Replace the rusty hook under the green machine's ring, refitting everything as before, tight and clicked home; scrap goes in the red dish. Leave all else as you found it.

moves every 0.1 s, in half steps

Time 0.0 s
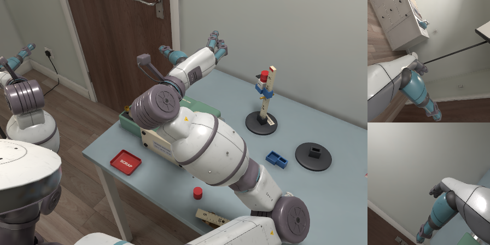C546 R500621434485515598598486517119t521486652i530630654m506630655e557698348 L359646465498498600595468501119t521513652i530370654m506370654e365751401

hold
B498498499
B493494495
B485488490
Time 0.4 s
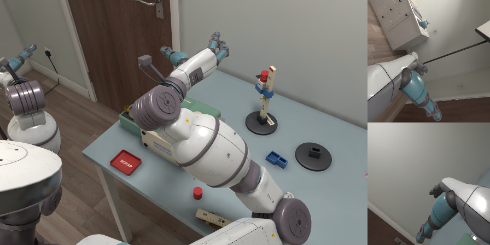C546 R501621433486515598598486516119t521486652i530630654m506630655e558698346 L360646464498498600595468501119t521513652i530370654m506370654e366751400

B478482485
B471477481
B465473477
B460469474
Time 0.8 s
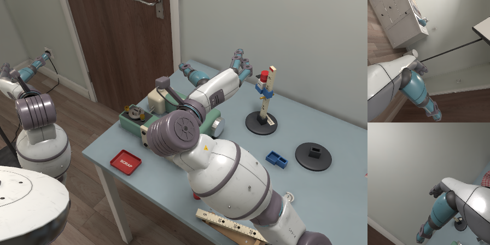C546 R515621410492515599599486510119t521486652i530630654m506630655e565698324 L376646450505498600595468495119t521513652i530370654m506370654e377751388

B456466471
B454464470
B453464469
B454464470
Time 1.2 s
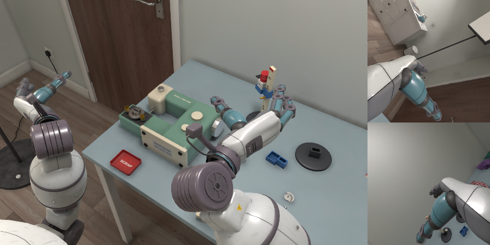C546 R531621381499515599599486503119t521486652i530630654m506630655e575698287 L396646431512497599594468488119t521513652i530370654m506370654e393751367

B456466470
B459468472
B463471475
B468475479
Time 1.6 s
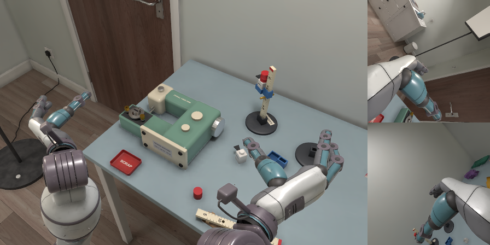C546 R546621345508515599599486494119t521486652i530630654m506630655e581698252 L416646407521497598592468479119t521513652i530370654m506370654e406751346

B474480483
B481485488
B489491493
hold
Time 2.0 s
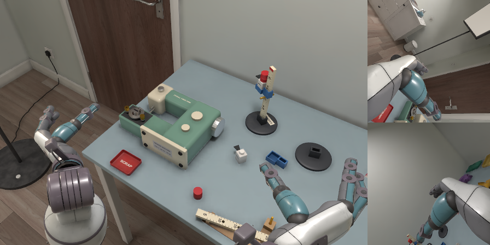C546 R551621332511515598599486491119t521486652i530630654m506630655e583698235 L422645398524497597592468477119t521514652i530370654m506370654e412751335

hold
hold
hold
hold
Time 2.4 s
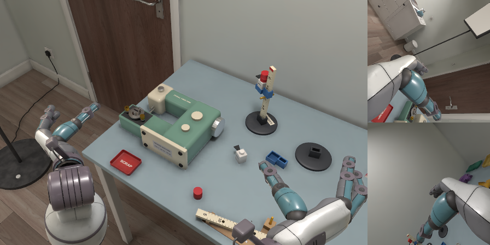C546 R550621333511515598599486491119t521486652i530630654m506630655e583698235 L422646399524498597592468477119t521514652i530370654m506370654e412751336

hold
hold
hold
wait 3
Li498500500m500512500
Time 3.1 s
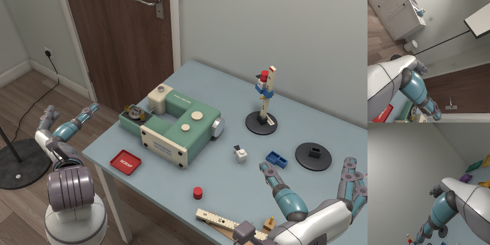C546 R550621333511515598599486491119t521486652i530630654m506630655e583698235 L422646399524498597592468477119t521514652i530370654m506370654e412751335

Li495500500m500542491
Li493500499m501567464
Li494500499m502558446
Lm501531455
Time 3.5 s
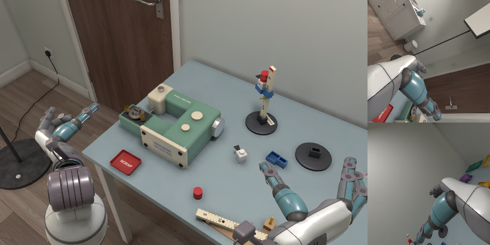C546 R550621333511515598599486491119t521486652i530630654m506630655e583698235 L422646399524498597592468477089t521514652i524371653m507437620e412751335

Lm500507476
Lm501502489
hold
hold
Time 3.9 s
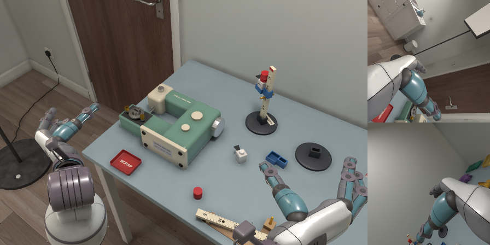C546 R550621333511515598599486491119t521486652i530630654m506630655e583698235 L422646399524498597592468477085t521514652i522371653m508445595e412751335

L502502504502504504500t500499500i500505501
L503504510501508508500t500496501i500511502
L502508517503514515500t500493502i500513502
L504510521504520521500t500491501i500513501
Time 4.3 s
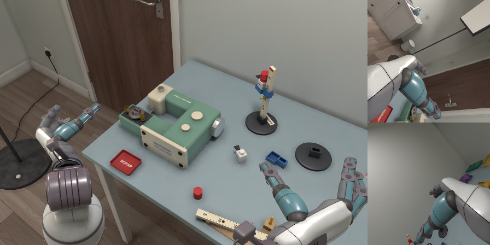C546 R551621333511515598599486491119t521486652i530630654m506630655e583698235 L423647401529498596592474471076t522510653i522381654m508446593e407753335

L505514526504526524500t500489500i500511500
L506514528506528525500t500489500i500511500e412518490
L506514528508528526500t500490500i500511494e405514489
L506512528508526526500t500490500i501511488e406508490
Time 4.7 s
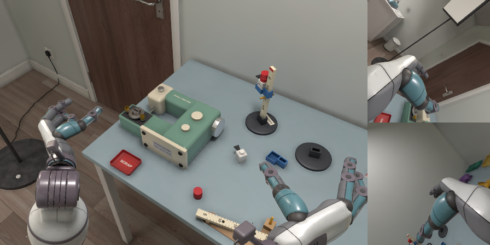C546 R550621333511515598599486491119t521486652i530630654m506630655e583698235 L425649406546501589588492454055t522497653i522397654m508446593e391757333

L506512528506526525500t500491499i502510484e409502490
L506512528506528525500t500490493i502508486
L506512528505528526500t501489486i502508492
L505512529506528528500t502489481i501505497
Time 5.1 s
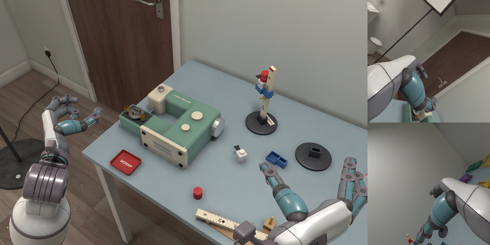C546 R550621333511515598599486491119t521486652i530630654m506630655e583698235 L428652412561508579578510438035t522483647i525410635m508446593e372756331

L507510531508528526500t502491486
L508510529506526525500t501492493i501504500
L508510529506526525500t500496500i500501500e405466502
L508510529505528526500i501505499m500500498e401458504
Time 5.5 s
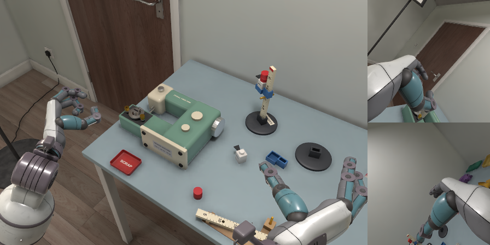C546 R550621333511515598599486491119t521486652i530630654m506630655e583698235 L430655418572518567562526426022t524472634i525414635m508446593e354751331

L507510531505528526500t500504499i500501500m501500500e405452505
L507510531506528525500t500501499m500500501e412448505
L508510529508526526500t500496499m500500501e414442507
L510510530508526526500t500495500
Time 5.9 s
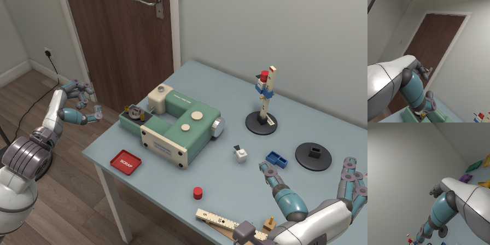C546 R550621333511515598599486491119t521486652i530630654m506630655e583698235 L432657423579528555543538418023t524474633i526415635m509446593e335740333

L510508530506528525500
L508510532505528526500t501494498i501507498m500500497
L508508532505526526500t500499500i500500501m500500499
L511508531506526525500t500498500i500502500
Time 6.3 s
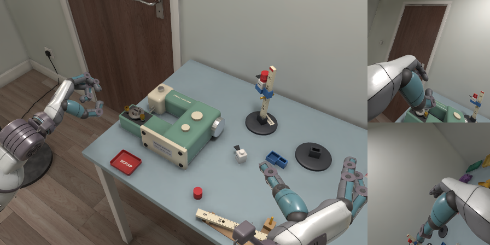C546 R550621333511515598599486491119t521486652i530630654m506630655e583698235 L435660429581544540516548414014t525467632i526419634m509446591e320724336

L511510531506528525500t499502501i499496501m500500502
L511510531506528528500t500501500
L511508531506526528500
L512506530506526525500
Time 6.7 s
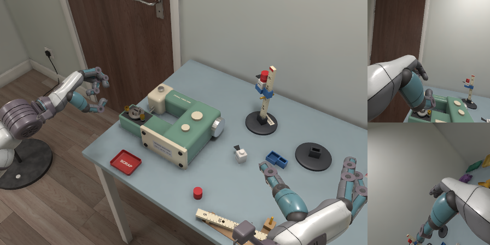C546 R550621333511515598599486491119t521486652i530630654m506630655e583697235 L437662434578556528493553415017t524468633i525415635m509446593e308700341

L511508531506526525500
L510508533505526526500e508438532
L510508533505526526500
L514510531505526526500
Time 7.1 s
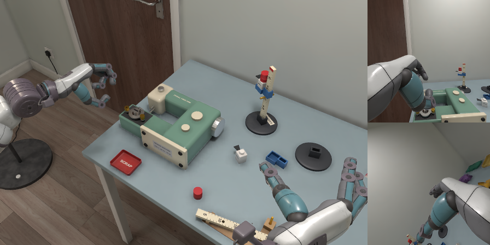C546 R550621333511515598599486491119t521486652i530630654m506630655e583697235 L440665440570569516467552421017t524468633i525415635m509446593e309686348

L517510531508526526500
L516510528508526526500
L516510528505526526500
L516510528505526526500
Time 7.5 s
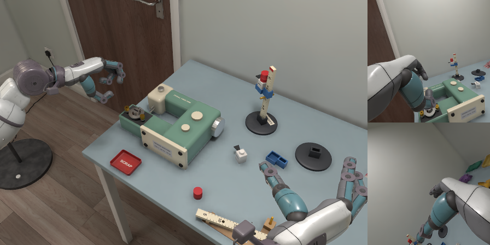C546 R550621333511515598599486491119t521486652i530630654m506630655e583697235 L442668446557582506441546433017t524468633i525415635m509446593e323690357

L518510529506526528500
L518510529506526528500
L516510528506524528500
L516510528506524528500
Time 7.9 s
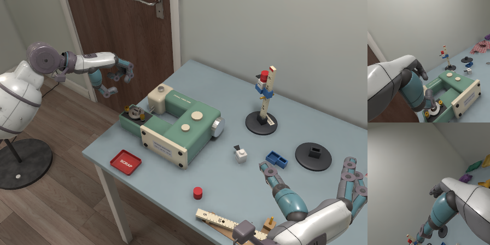C546 R550621333511515598599486491119t521486652i530630654m506630655e583697235 L445670451543590501424537446017t524468633i525415635m509446593e338688367

L516510528508526526500
L518510526508526526500
L518512526506526528500
L518512526506524528500
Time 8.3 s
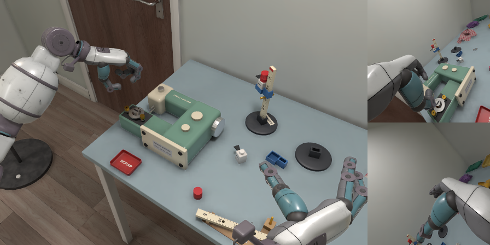C546 R550621333511515598599486491119t521486652i530630654m506630655e583697235 L448673457523597499408521466017t524468633i525415635m509446593e354682374

L517510523505524526500
L516510522504522524500
L512506517505516519500
L507504511505510514500
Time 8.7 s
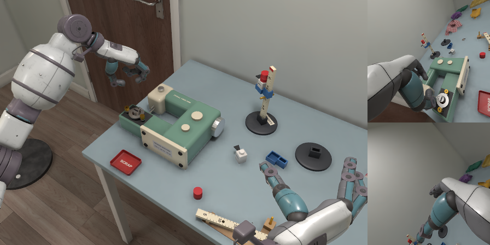C546 R551621333511515598599486491119t521486652i530630654m506630655e583697235 L450675462507600500402506481017t524468633i525415635m509446593e367675379

L502502504
L500500503502502501500
L500502500
hold
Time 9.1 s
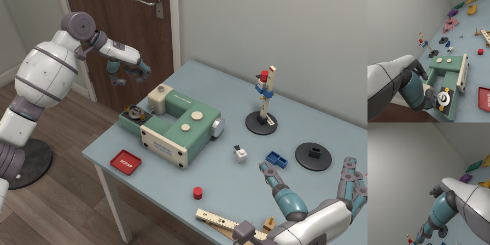C546 R550621333511515598599486491119t521486652i530630654m506630655e583697235 L451675463504600501401504483017t524468633i525415635m509446593e369674379

hold
hold
L499516502
L499538504
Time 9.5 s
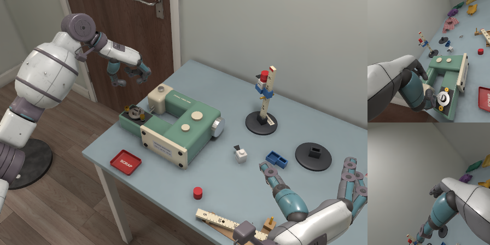C546 R550621333511515598599486491119t521486652i530630654m506630655e583697235 L451677463504600501401504483017t524468633i525415635m509446593e368675379

L498568506
L498588506e481536492
L497600508
L497594508500502500500
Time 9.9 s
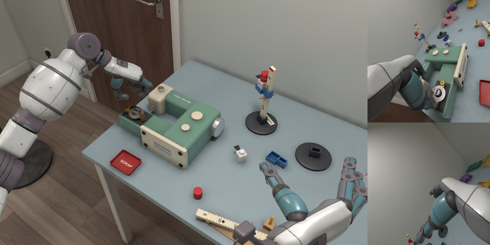C546 R550621333511515598599486491119t521486652i530630654m506630655e583698235 L450695464504600501401504484017t524468633i525415635m509446593e365682377

L499574504
L500548503
L499522502
L500508500
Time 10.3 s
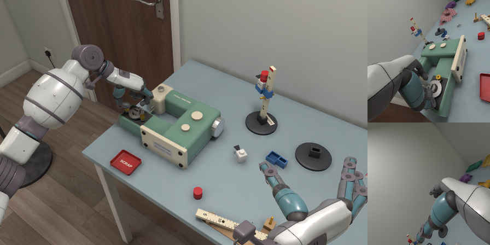C546 R550621333511515598599486491119t521486652i530630654m506630655e583697235 L450704465504600501401504484017t524468633i525415635m509446593e364687376

hold
hold
hold
L498512499
L500524497
